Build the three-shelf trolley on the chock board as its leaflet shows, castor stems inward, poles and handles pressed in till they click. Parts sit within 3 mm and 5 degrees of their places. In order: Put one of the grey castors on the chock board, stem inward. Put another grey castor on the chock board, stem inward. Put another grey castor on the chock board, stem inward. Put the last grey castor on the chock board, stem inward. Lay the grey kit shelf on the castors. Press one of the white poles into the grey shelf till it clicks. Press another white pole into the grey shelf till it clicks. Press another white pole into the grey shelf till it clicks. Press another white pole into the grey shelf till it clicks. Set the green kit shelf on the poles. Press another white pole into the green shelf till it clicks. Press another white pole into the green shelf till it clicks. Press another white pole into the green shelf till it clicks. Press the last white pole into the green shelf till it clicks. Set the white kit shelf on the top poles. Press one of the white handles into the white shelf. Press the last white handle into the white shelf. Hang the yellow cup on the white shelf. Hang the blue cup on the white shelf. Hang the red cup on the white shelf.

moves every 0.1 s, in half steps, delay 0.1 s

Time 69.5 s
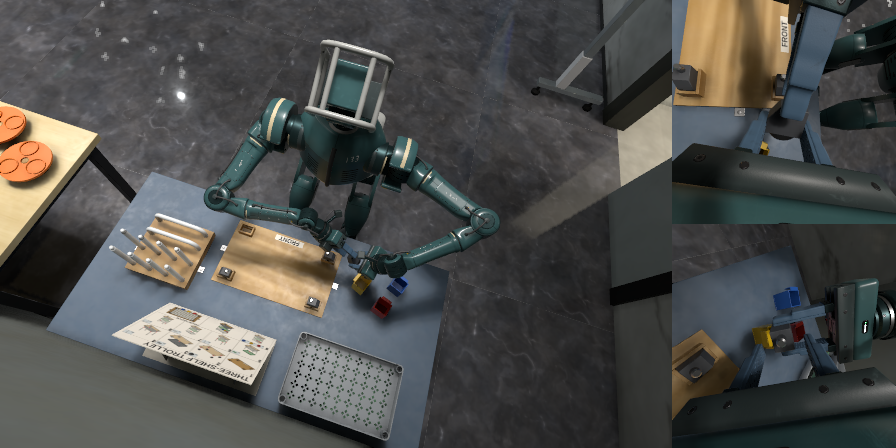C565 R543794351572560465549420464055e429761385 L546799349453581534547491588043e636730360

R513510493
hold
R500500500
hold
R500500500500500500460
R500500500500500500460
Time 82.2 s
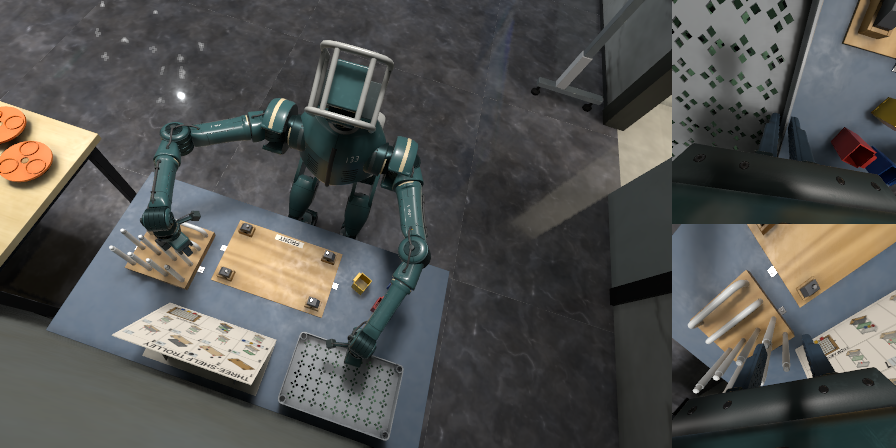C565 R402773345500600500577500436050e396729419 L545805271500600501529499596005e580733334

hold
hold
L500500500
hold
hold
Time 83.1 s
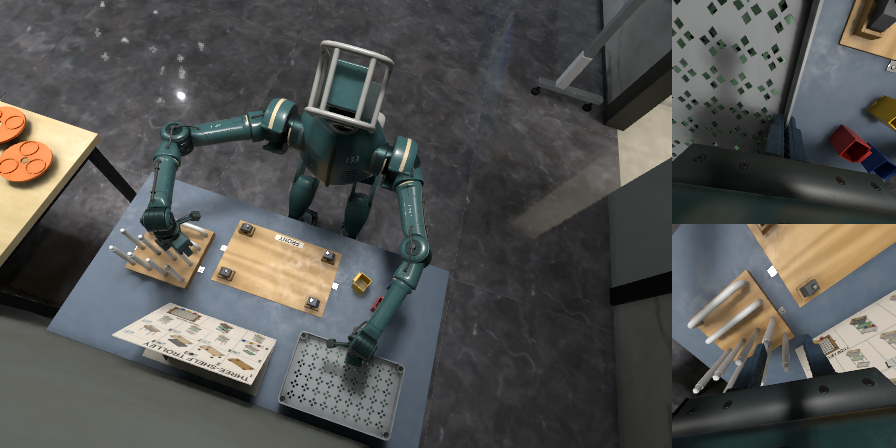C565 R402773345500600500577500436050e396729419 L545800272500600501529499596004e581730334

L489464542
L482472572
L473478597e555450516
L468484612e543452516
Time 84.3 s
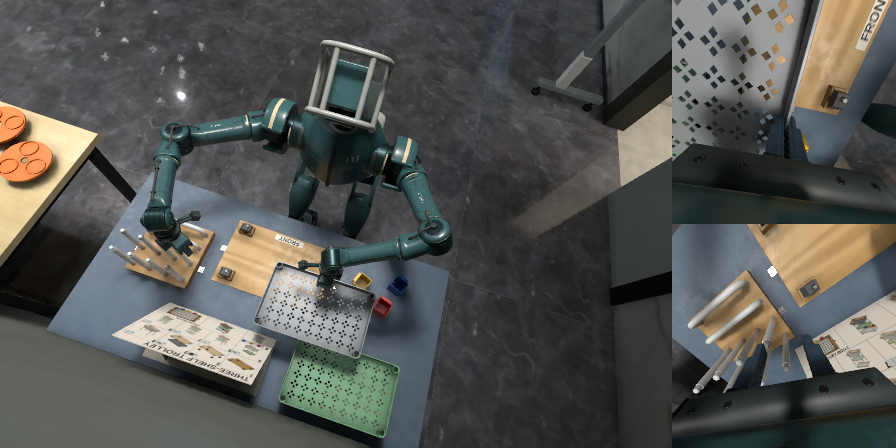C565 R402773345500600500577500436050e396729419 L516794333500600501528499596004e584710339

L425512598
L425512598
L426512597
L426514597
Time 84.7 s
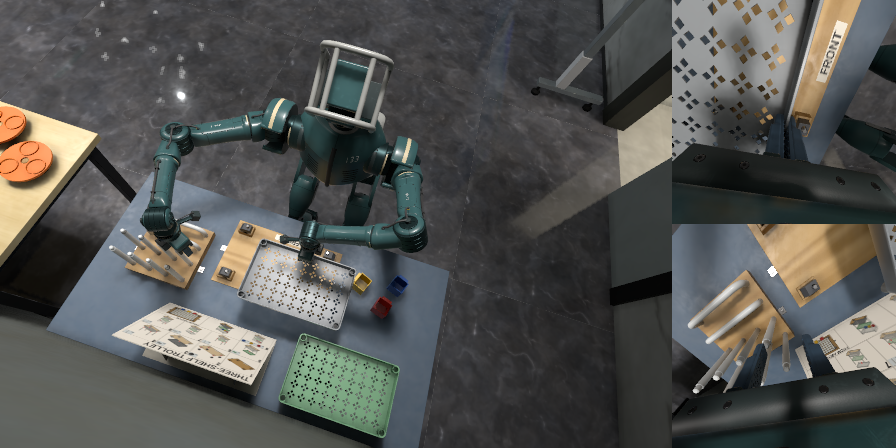C565 R402773345500600500577500436050e396729419 L500797354500600501528499596004e565708340

L426518592
L432522586
L448524568e423512529
L465526545e448512522
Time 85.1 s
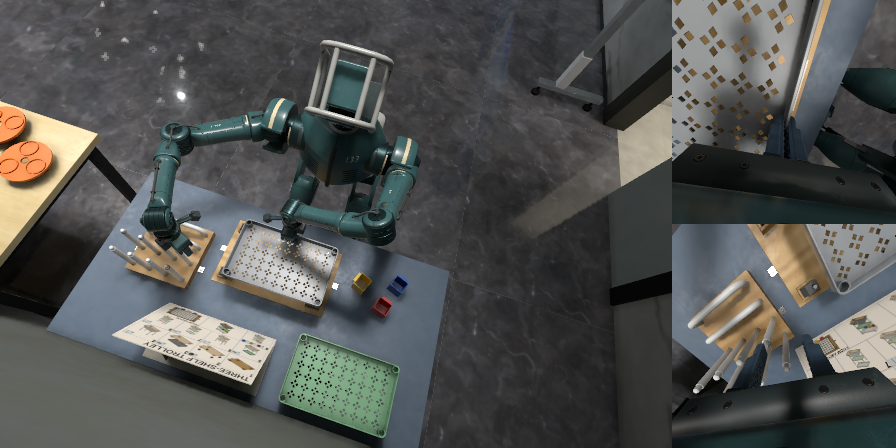C565 R402773345500600500577500436050e396729419 L486802373500600501529499596004e545711346

L482528520e472514510
L494526506e485514503
L500516500e492506502
hold
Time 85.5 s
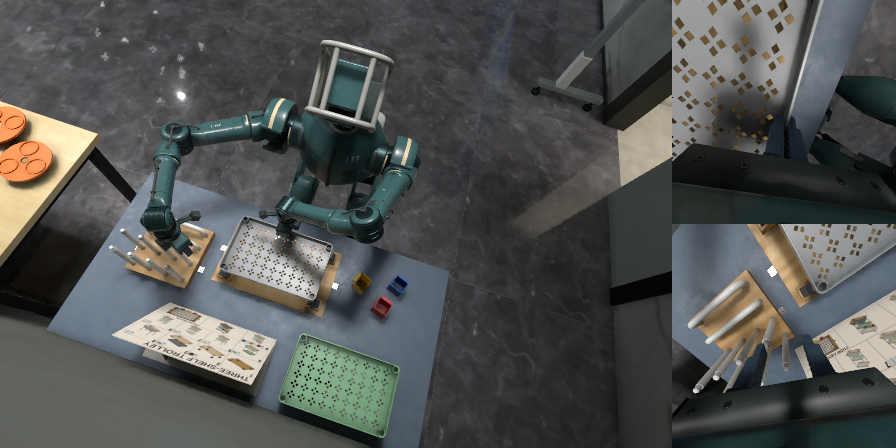C565 R402773345500600500577500436050e396729419 L483807375500600501529499596004e541714347

hold
hold
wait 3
L500502500497500501500
L501506498
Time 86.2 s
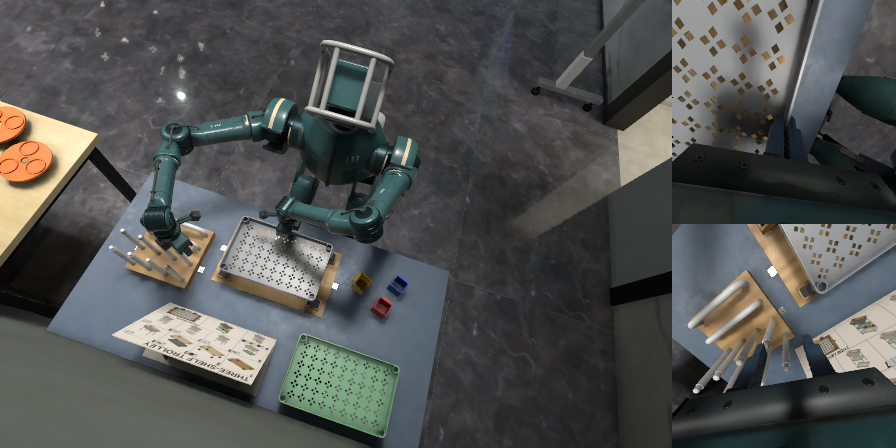C565 R402773345500600500577500436050e396729419 L483807375500600500529500596004e541714347

L501508498497500501500
L501510498
L500510500
L498510499
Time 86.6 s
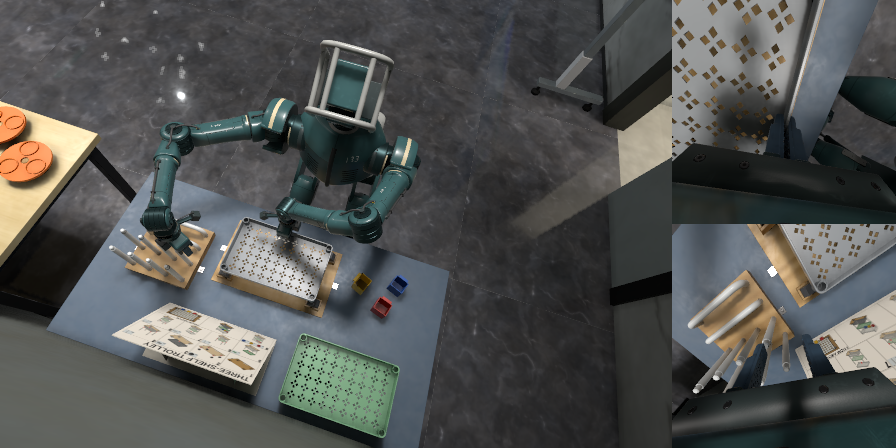C565 R402773345500600500577500436050e396729419 L484810375500600500529500596004e540715347

L498510499
L500510500
L500510500
L500510500
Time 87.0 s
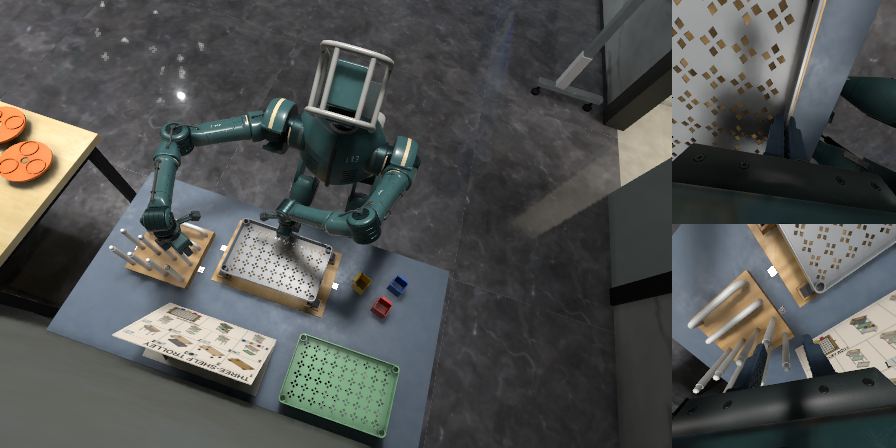C565 R402773345500600500577500436050e396729419 L484812375499600500529500596004e540717347

L500510500
L500510500
L500510500
L500510500
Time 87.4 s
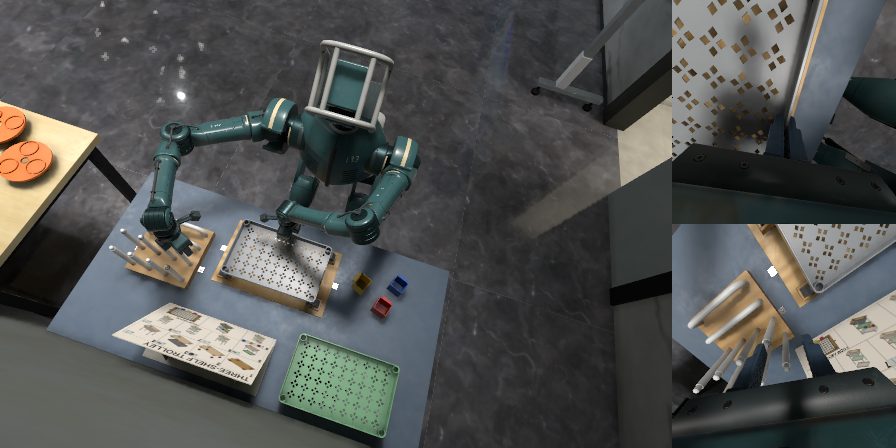C565 R402773345500600500577500436050e396729419 L483814375499600499529501596004e539718347

L499510502
hold
L500500500
hold
hold
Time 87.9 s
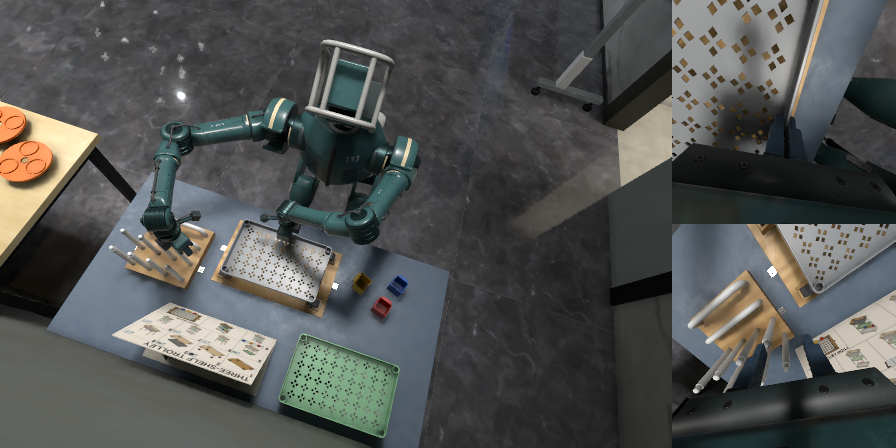C565 R402773345500600500577500436050e396729419 L483814375499600499529501596004e539718347

hold
hold
R500500500500500500492 L500500500500500500522
hold
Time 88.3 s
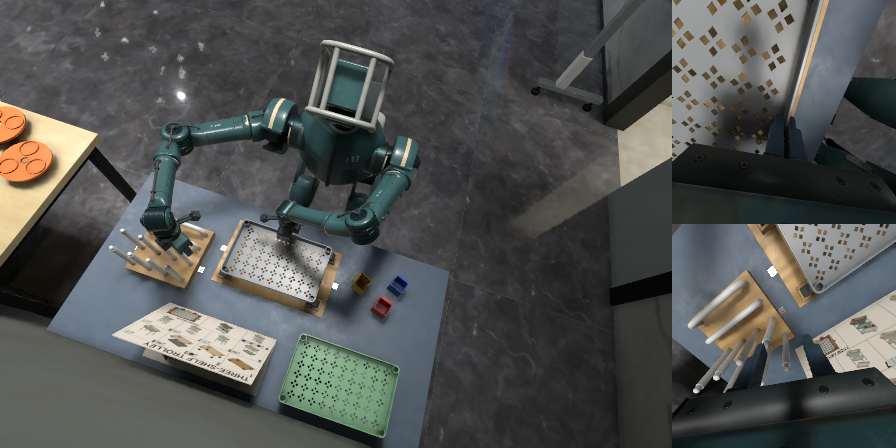C565 R402773345500600500577500436047e396729419 L483814375499600499529501596006e539718347

hold
hold
hold
hold
R496500498500498500500 L500498500
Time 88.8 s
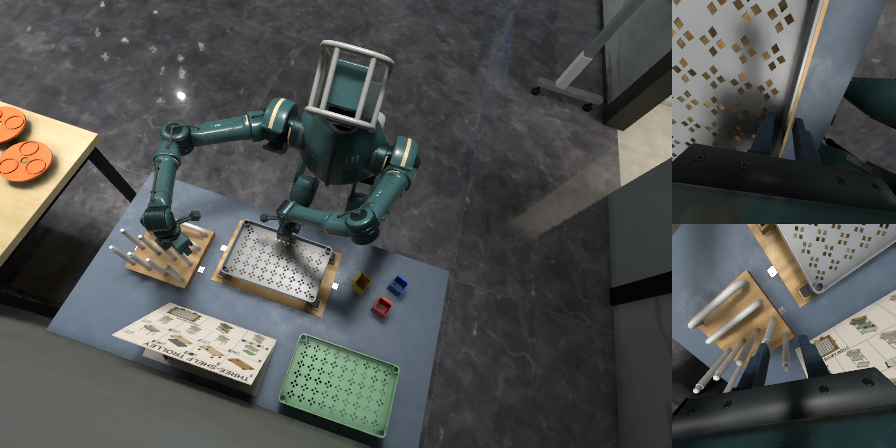C565 R402773345500600500577500436042e396729419 L483814375499600499529501596026e539718347

R486506488500490500500 L500482500
R472512476500478500500 L500464500
R454520459500464500500 L501452498
R443526449498454499500 L504450493
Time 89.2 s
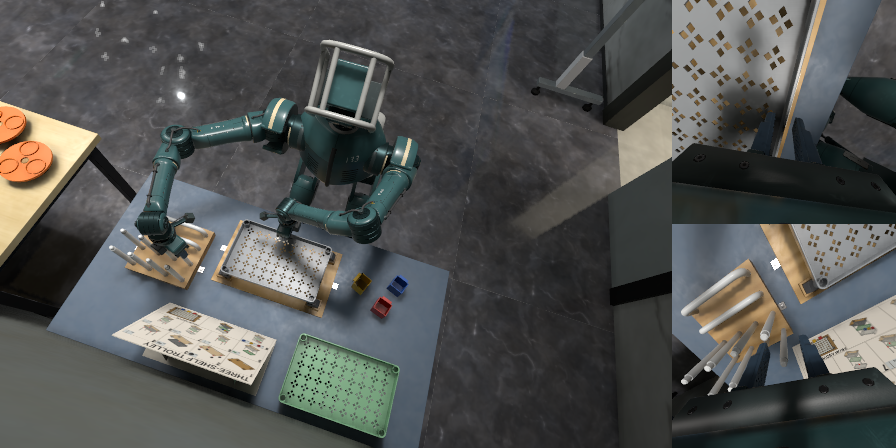C565 R396775340500600500586500449042e398730415 L483808375499600499529501596026e541714347

R449524455498460499500 L516460474
R463516467499472502500 L528474452
R482508483499484502500 L543486423
L556494403
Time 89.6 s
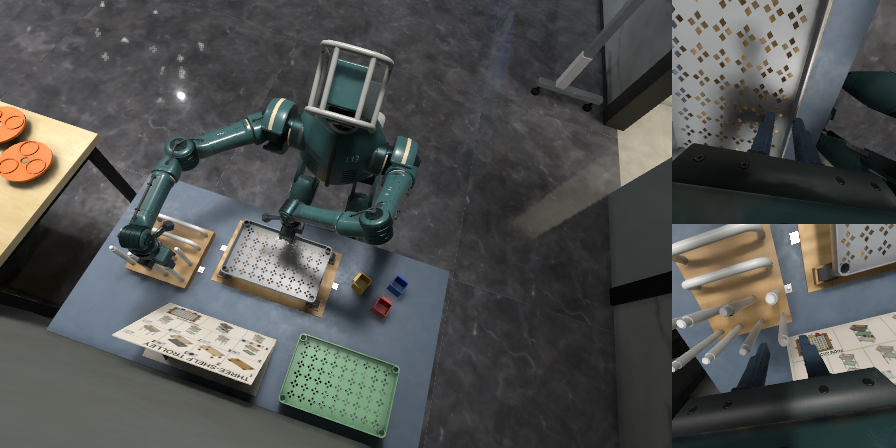C565 R388779333501600500595499470042e402731406 L489801365499600499529501596026e551711343

R500500500499500502500 L562498392
L564502389
L564502389e576506484
L564502389e569508489
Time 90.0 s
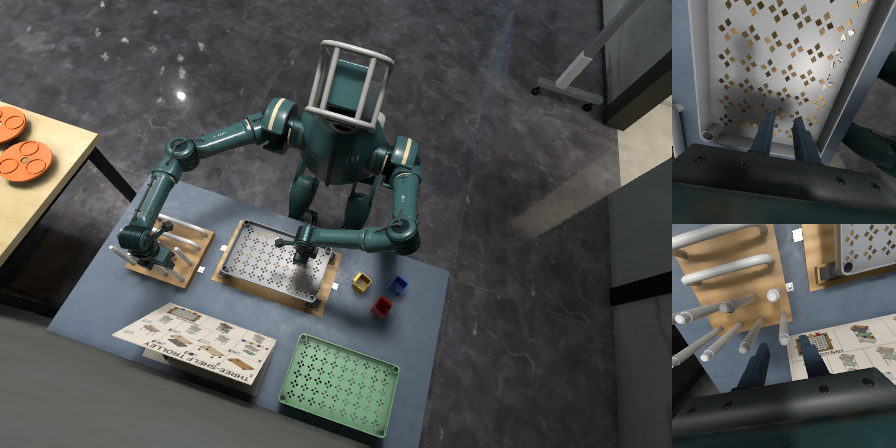C565 R388779333500600500595500470042e402731407 L503801341499600500529500596026e570712338

L563502391e563512493
L565504392
L564502389
L564504389
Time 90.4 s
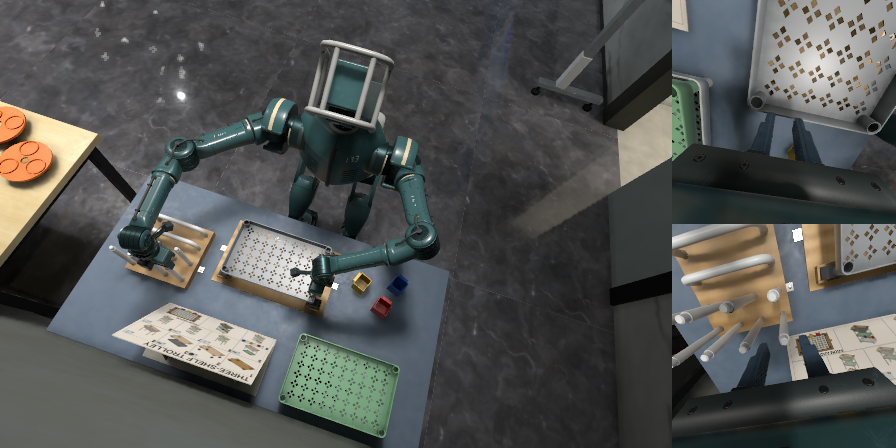C565 R388779333500600500595500470042e402731407 L518802318499600500529500596026e583716337

L564504389
L564504389
L563504391
L562506392
